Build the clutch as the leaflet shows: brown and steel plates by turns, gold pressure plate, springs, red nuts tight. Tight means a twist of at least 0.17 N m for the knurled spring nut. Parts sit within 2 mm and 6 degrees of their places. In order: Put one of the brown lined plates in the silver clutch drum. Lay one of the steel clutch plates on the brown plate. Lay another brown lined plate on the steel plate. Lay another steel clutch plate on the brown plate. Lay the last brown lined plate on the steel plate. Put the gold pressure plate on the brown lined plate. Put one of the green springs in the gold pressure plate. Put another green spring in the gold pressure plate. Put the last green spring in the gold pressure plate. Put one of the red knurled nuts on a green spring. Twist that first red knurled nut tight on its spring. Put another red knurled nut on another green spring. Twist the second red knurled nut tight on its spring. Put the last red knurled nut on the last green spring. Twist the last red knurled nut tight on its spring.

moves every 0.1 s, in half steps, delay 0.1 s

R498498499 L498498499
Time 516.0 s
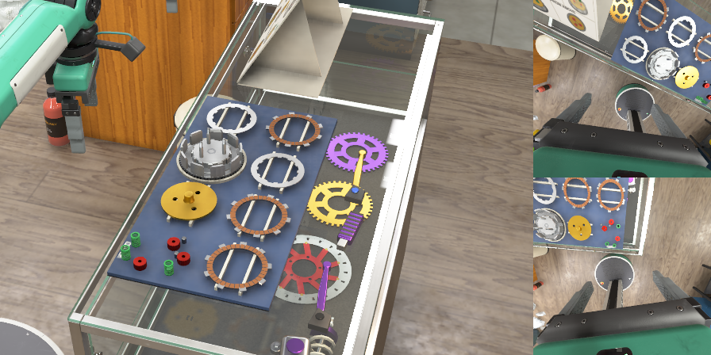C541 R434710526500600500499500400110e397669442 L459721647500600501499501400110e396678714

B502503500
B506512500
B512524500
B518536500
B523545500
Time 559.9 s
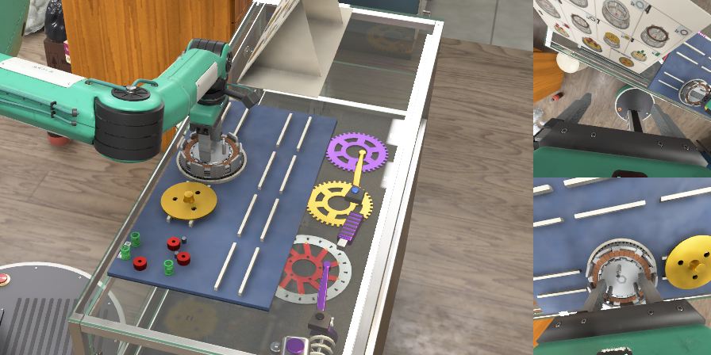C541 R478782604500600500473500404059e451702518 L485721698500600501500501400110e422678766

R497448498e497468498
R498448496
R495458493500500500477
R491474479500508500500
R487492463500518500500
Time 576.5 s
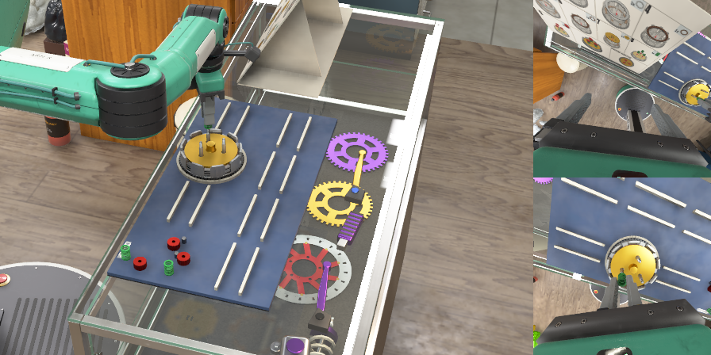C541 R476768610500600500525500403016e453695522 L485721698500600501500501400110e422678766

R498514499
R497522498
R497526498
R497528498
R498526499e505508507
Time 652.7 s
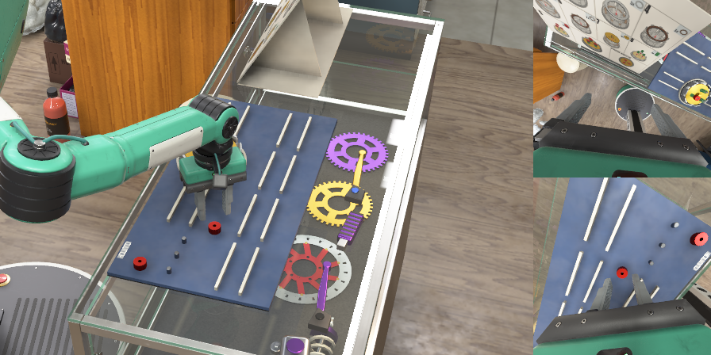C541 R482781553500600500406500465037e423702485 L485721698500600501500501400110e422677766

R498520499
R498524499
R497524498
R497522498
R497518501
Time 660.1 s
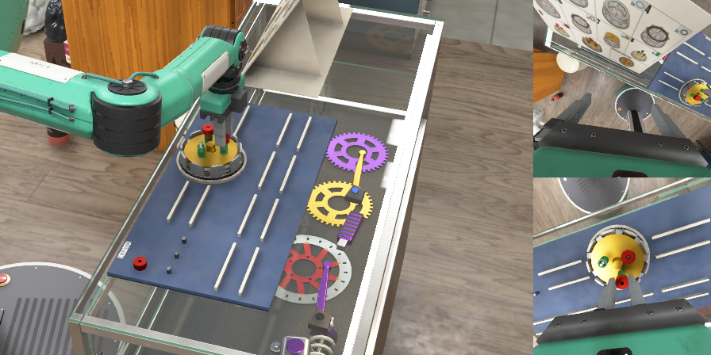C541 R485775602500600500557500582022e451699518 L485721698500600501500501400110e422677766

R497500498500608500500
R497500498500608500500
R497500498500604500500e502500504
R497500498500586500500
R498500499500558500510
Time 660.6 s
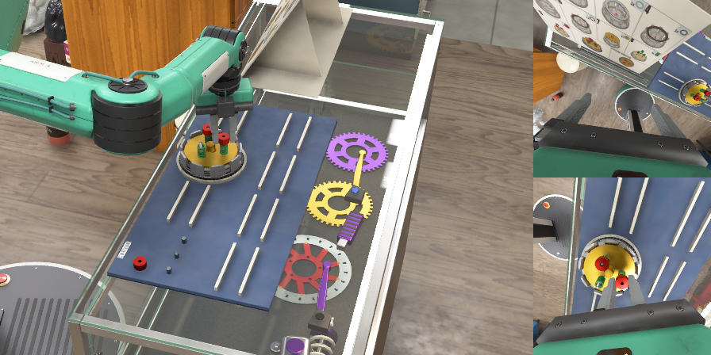C541 R484775602500600500600500503022e451698518 L485721698500600501499501400110e422677766

R498500499500510500500
R498500499500464500500
R497498498500428500500
R497498498500404500500e500498500
R498498499501394498500
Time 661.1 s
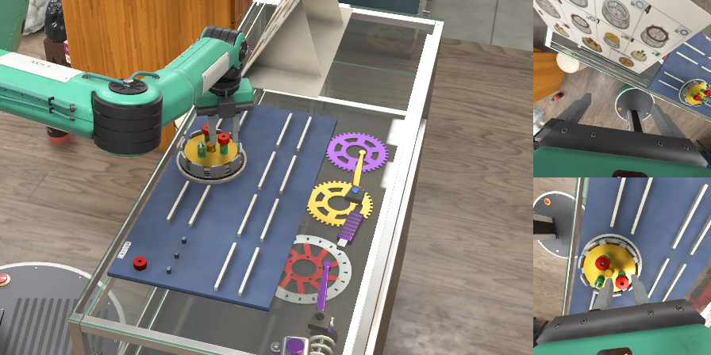C541 R484775602500600500592500539032e451699518 L485721698500600501500501400110e422677766

R498498499501392498500
R498498499500392500500
R498498499500392500500
R498498499500392500500e503498506
R497500498500392500500
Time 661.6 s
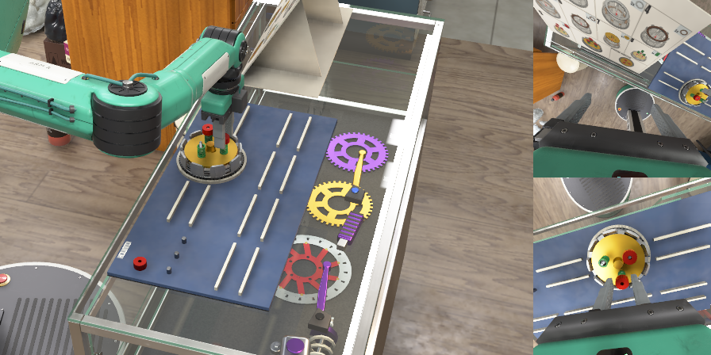C541 R485775602500600500516500599032e451699518 L485721698500600501499501400110e422677766

R497498498500392500500
R497498498501392498500
R498498499501394498500
R498500499498394499500
R498498499498392499500e503500506
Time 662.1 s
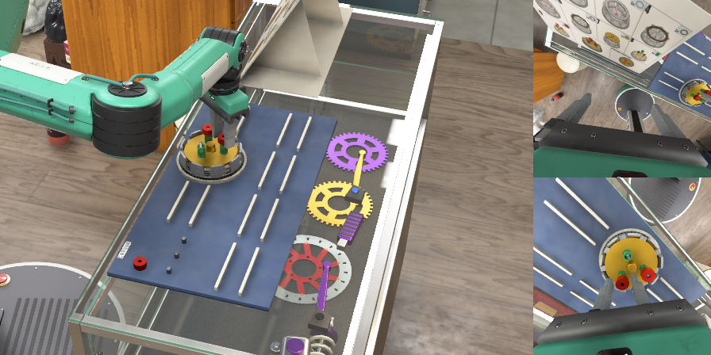C541 R484775602500600500432500574032e451700517 L485721698500600501499501400110e422677766

R498498499500392500500
R498498499500392500500
R498498496500392500500
R497498498500392500500e500498500
R498498499500392500500
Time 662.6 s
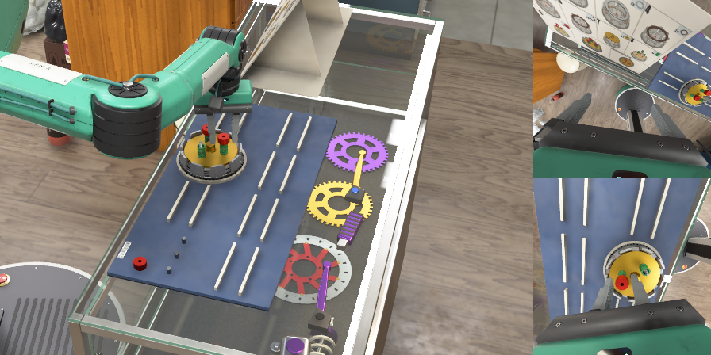C541 R484775602500600500402500482032e451700517 L485721698500600501500501400110e422677766

R498498499500392500500
R498500499500394500500
R497500498500394500500e503500506
R498498499500392500500
R498496499500392500500
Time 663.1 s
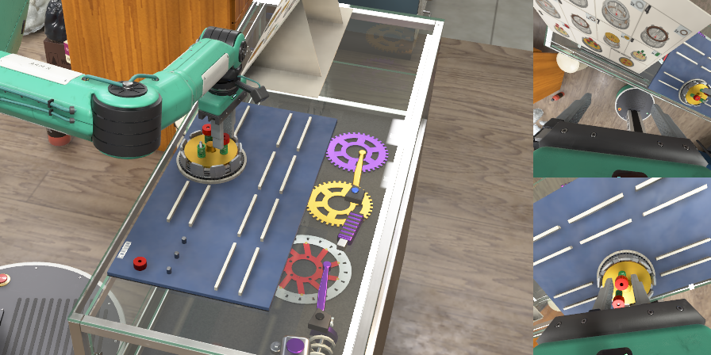C541 R485775602500600500472500404032e451699518 L485721698500600501499501400110e422677766

R497500498500392500500
R498498499500392500500
R498498499498396499500
R498498499499414497500e503496506
R497498498500438500467
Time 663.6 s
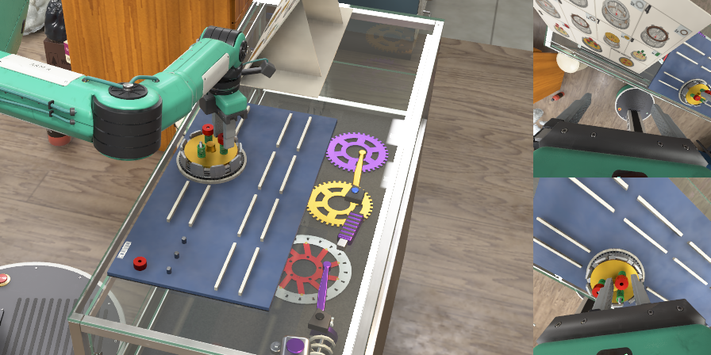C541 R484775602500600500556500417032e451701518 L485721698500600501499501400110e422677766

R497498498500470500500
hold
R498500499500502500500
hold
hold
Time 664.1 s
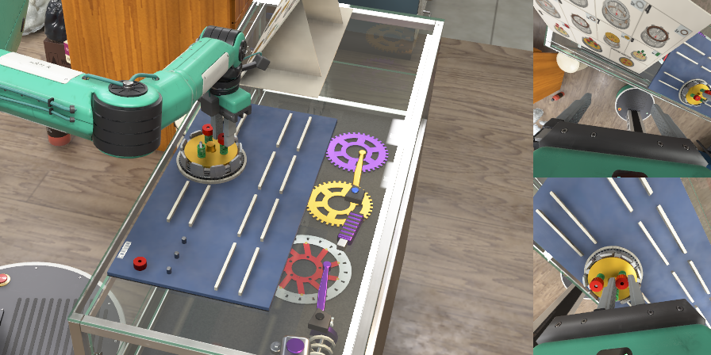C541 R484775602500600500571500429022e451700518 L485721698500600501500501400110e422677766

R498500499500532500500
R498500499500564500500
R498500499500586500500
R499500497500600500500
R499500497500606500500e500496500
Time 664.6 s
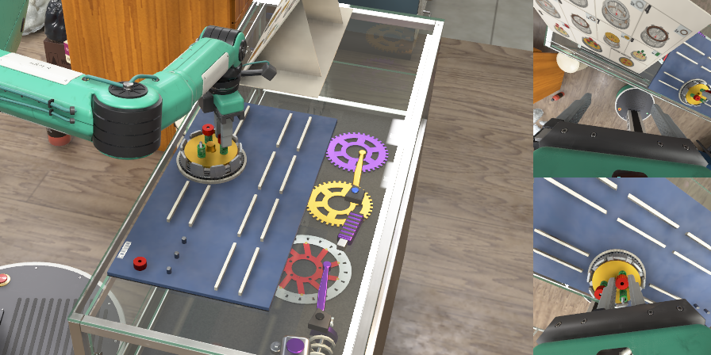C541 R484775602500600500529500404022e451700518 L485721698500600501499501400110e422677766

R499500497501606498500
R499500497501606498500
R499500497500606500500
R499500497502606501500
R499500497501606498500e499500497
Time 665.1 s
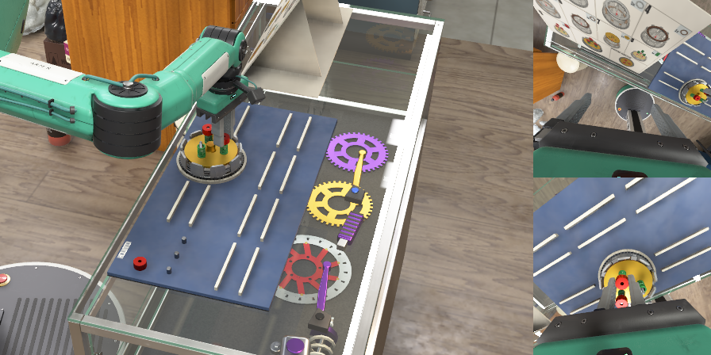C541 R484775602500600500428500430022e451701518 L485721699500600501500501400110e422677766

R498500496501606498500
R498500496500606500500
R498500496500606500500e500500500
R498500496500606500500
R498500496500606500500
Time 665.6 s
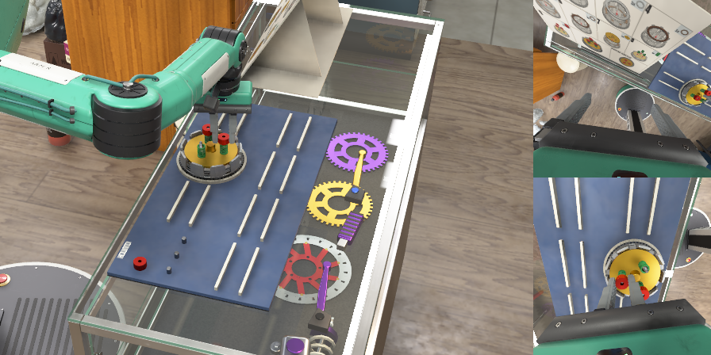C541 R484775602500600500402500522022e451700518 L485721699500600501500501400110e422677766

R498500496500606500500
R498500496500606500500e503498506
R498500496500606500500
R497500498500606500500
R497500498500606500500
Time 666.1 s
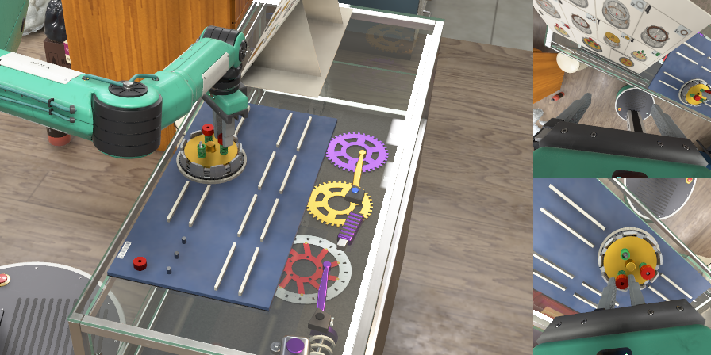C541 R485775602500600500465500594022e451700518 L485721699500600501499501400110e422677766

R497500498500606500500
R497500498500606500500e502500504
R497500498500606500500
R497500498500606500500
R497500498500606500500e501502503
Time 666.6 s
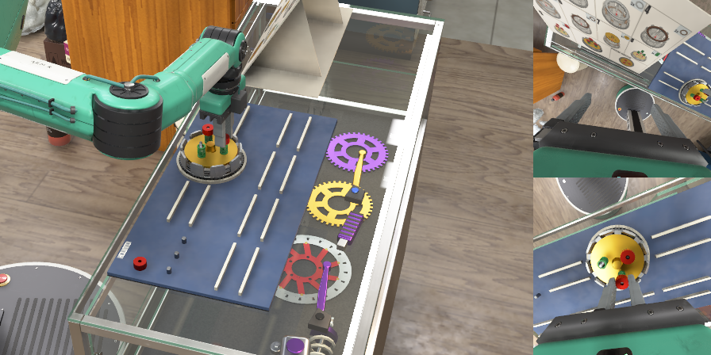C541 R485775602500600500559500581022e451701518 L485721698500600501499501400110e422676766

R497500498500606500500
R497500498500606500500
R497500498501602498500
R497500498501582498500e500498500
R497500498502556501511
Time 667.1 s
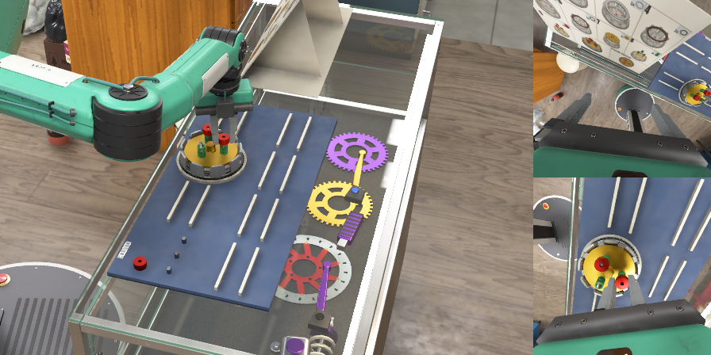C541 R484775602500600500600500502022e451701517 L485721698500600501500501400110e422677766

R497500498500512500500
R498498499500466500500
R498498499500426500500
R498498499500404500500
R498498499501394498500e502498501
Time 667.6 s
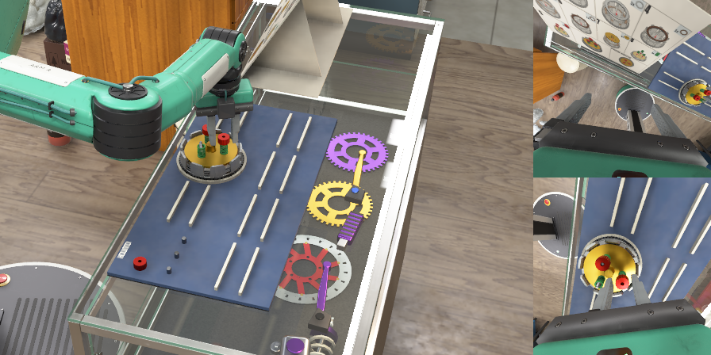C541 R484775602500600500596500529033e451701518 L485721698500600501499501400110e422677766

R498498499501392498500
R498498499500392500500
R497502498500392500500
R498498499500392500500
R497498498500392500500
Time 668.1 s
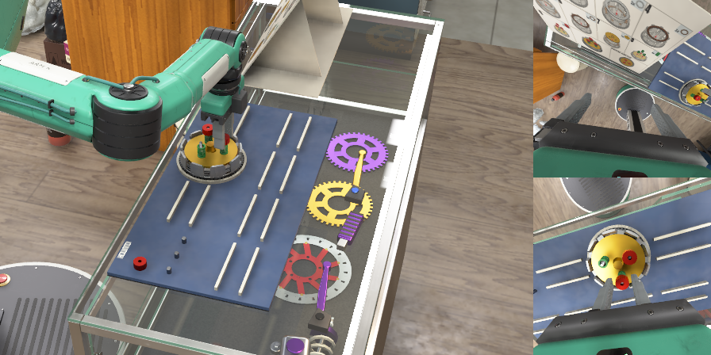C541 R484775602500600500517500599033e451701517 L485721698500600501499501400110e422676766

R498496499500392500500e502496504 Le503500495
R498498499501392498500
R498498499501394498500
R497498498500394500500
R497498498498392499500
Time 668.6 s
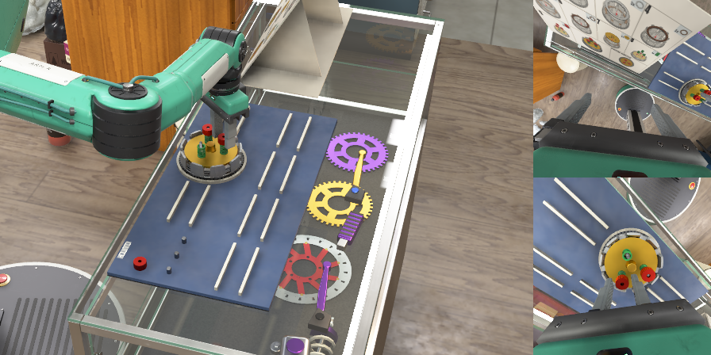C541 R484775602500600500426500567033e451701517 L485721698500600501500501400110e422676766

R498498499500392500500e503496506
R498498499500392500500 Le506506497
R498500499500392500500
R497500498500392500500
R498496499500394500500
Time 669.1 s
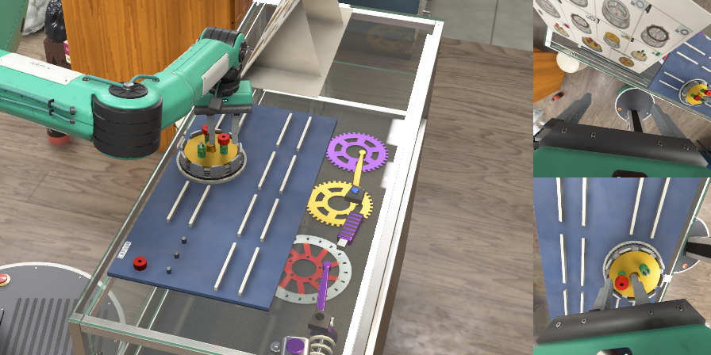C541 R484775602500600500401500483033e451700518 L485721698500600501500501400110e422677766

R498498499500394500500e500498500
R498500499500392500500
R498498499500392500500
R498496499500392500500
R498498496500392500500e502500504
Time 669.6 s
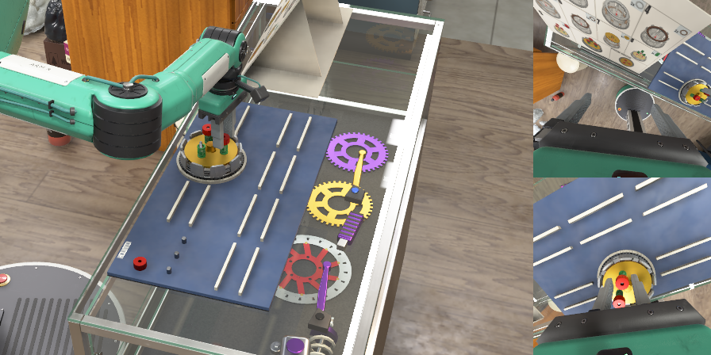C541 R484775602500600500462500408033e451700518 L485721698500600501500501400110e422677766

R497498498500392500500
R498500499501394498500
R497502498500398500500
R498498499500414500500
R498498499500438500467
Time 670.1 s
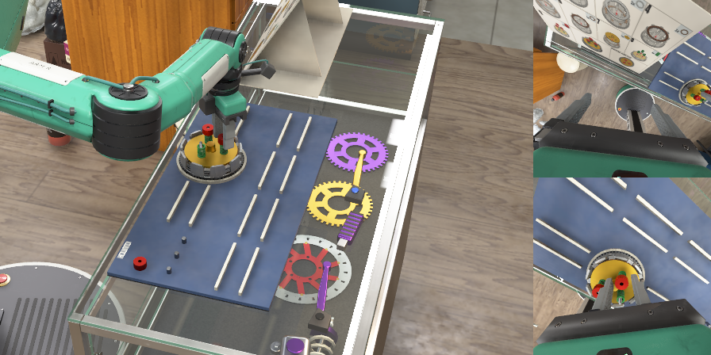C541 R484775602500600500560500420033e451701517 L485721698500600501499501400110e422676766

R497498498498468499500
R497498498498494499500
R497498498500502500500
hold
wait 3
R497498498500532500500
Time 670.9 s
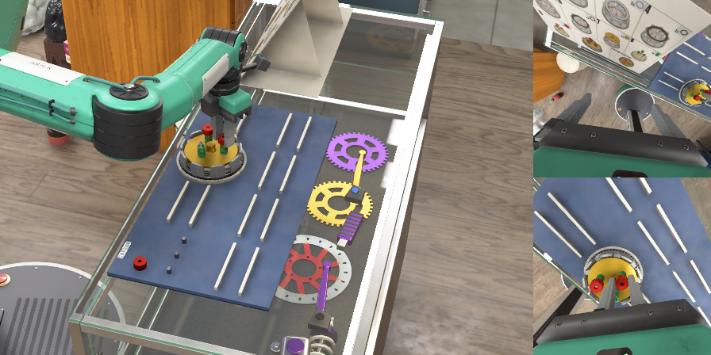C541 R484775602500600500570500428023e451701517 L485721698500600501499501400110e422676766

R497498498500564500500
R497498498500586500500
R497498498500598500500
R497498498500604500500e502502501
R497498498500606500500
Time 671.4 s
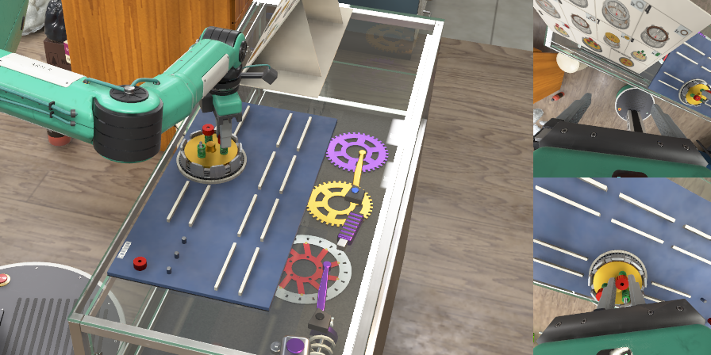C541 R484775602500600500518500402023e451702517 L485721698500600501499501400110e422676766

R497498498500606500500
R497498498501606498500e502502501
R497498498501606498500
R497498498500606500500
R497498498502606501500e502502501
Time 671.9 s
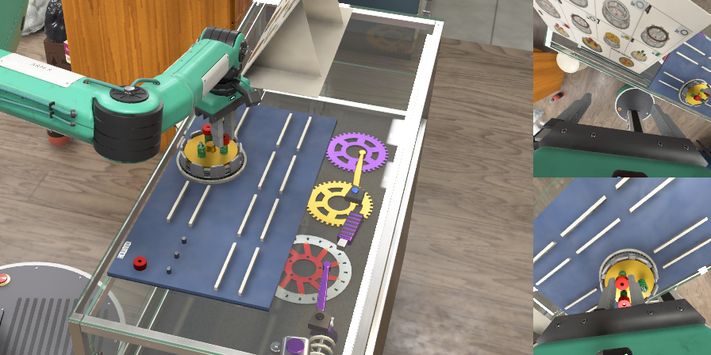C541 R484775602500600500428500431023e451702517 L485721699500600501500501400110e422676766

R497498498503606499500
R497498498500606500500
R497498498500606500500
R497498498500604500500
R497498498500604500500e502498504
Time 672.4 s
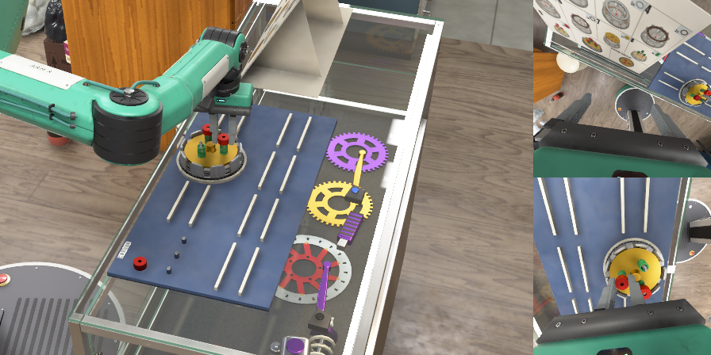C541 R484775602500600500405500532023e451703517 L485721698500600501499501400110e422676766

R497498498500606500500
R497498498500606500500
R497498498500606500500
R497498498500606500500
R497498498500606500500e500502500
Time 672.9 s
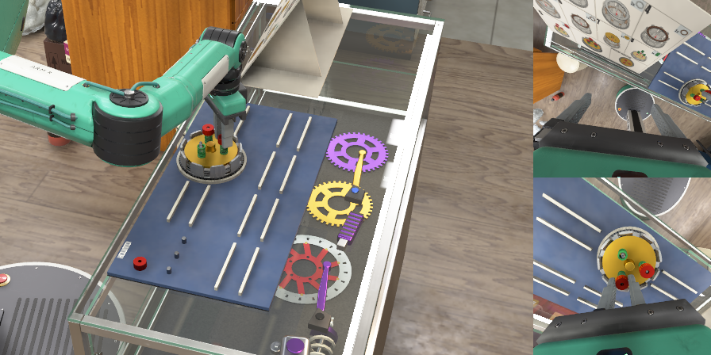C541 R484776602500600500465500594023e451703517 L485721698500600501499501400110e422676766

R497498498500606500500
R497498498500606500500
R497498498500606500500e502504504
R497498498501606498500
R497498498501606498500
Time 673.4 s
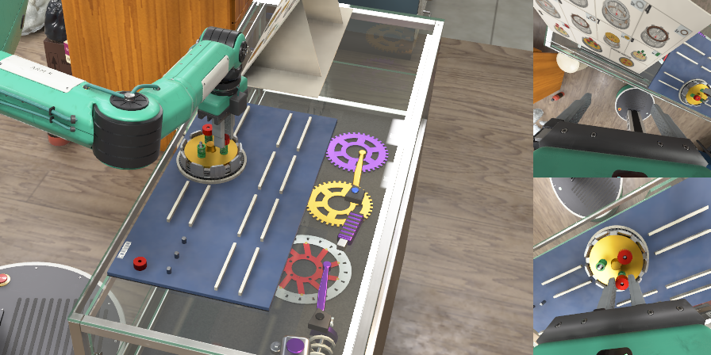C541 R484776602500600500559500581023e451704517 L485721698500600501500501400110e422676766

R497498498502604501500
R497498498502600501500e500502500
R497498498500584500500
R497498498500558500510
R497498498500510500500
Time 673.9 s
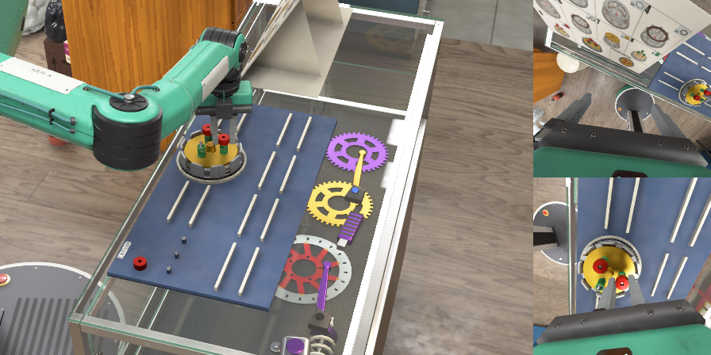C541 R484776602500600500600500497024e450705517 L485721698500600501499501400110e422676766

R498498499500464500500
R498498499500428500500
R498498499500404500500
R498498499500394500500e503494506
R498498499501392498500
